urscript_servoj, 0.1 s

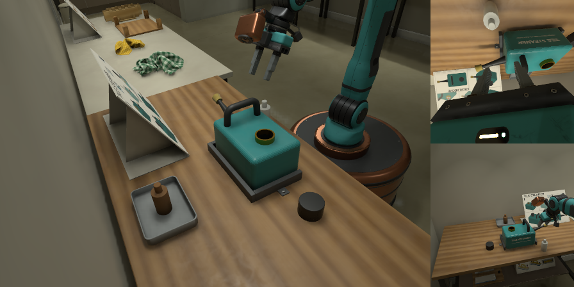R joints 5 -13 109 1 55 -2, 630 -47 202, 49 -3 -87, 6 100 0, 50. Camera 1247 487 583, -49 -62 -62, -74 67 -9
servoj([0.0867, -0.2283, 1.9013, 0.0146, 0.9540, -0.0269])
rq_move(139)

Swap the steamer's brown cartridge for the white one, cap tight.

servoj([0.0945, -0.2688, 2.0209, 0.0025, 0.8839, -0.0067])
